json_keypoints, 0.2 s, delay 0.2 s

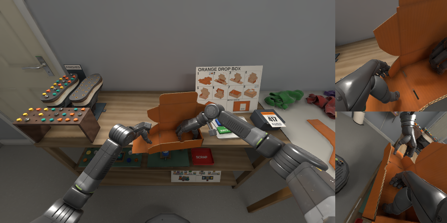R 501 -104 817, 0 0 -100, 8 100 0, 59, tips 15 9 125, 21 83 125, 4 83 125, -13 85 121, -27 87 109. L 500 95 833, 6 -42 -91, -99 -13 0, 57, tips 15 -11 124, 21 -84 125, 4 -82 125, -13 -83 121, -28 -85 109. Base. Head 0 42. Camera 86 0 1408, 73 0 -69, 0 -100 0
{"right": {"points": [500.7, -104.1, 937.2, 497.7, -143.5, 817.3, 504.2, -65.0, 817.2], "thumb": [15.0, 9.3, 124.7], "index": [21.3, 82.7, 125.2], "middle": [4.3, 83.4, 125.0], "ring": [-12.7, 85.0, 121.3], "little": [-27.4, 87.0, 108.8]}, "left": {"points": [492.9, 145.8, 941.4, 461.6, 90.3, 832.7, 538.1, 100.6, 832.8], "thumb": [14.6, -11.1, 124.2], "index": [20.9, -84.2, 125.4], "middle": [3.9, -82.4, 125.3], "ring": [-12.7, -83.1, 121.3], "little": [-27.5, -85.0, 109.3]}, "base": [0.0, 0.0, 0.000], "head": [0.002, 0.731]}

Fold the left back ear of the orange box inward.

{"right": {"points": [498.7, -104.7, 925.9, 494.8, -147.9, 806.5, 501.5, -64.9, 805.3], "thumb": [15.0, 9.0, 124.2], "index": [21.1, 88.8, 125.2], "middle": [3.3, 87.4, 126.0], "ring": [-12.7, 85.1, 121.3], "little": [-27.3, 87.0, 108.8]}, "left": {"points": [476.1, 84.2, 940.4, 444.7, 28.8, 831.9, 519.8, 38.7, 831.5], "thumb": [14.6, -11.2, 124.3], "index": [20.8, -80.6, 125.4], "middle": [3.9, -82.4, 125.2], "ring": [-12.7, -83.0, 121.2], "little": [-27.4, -84.4, 109.3]}, "base": [-0.1, 0.1, 0.000]}
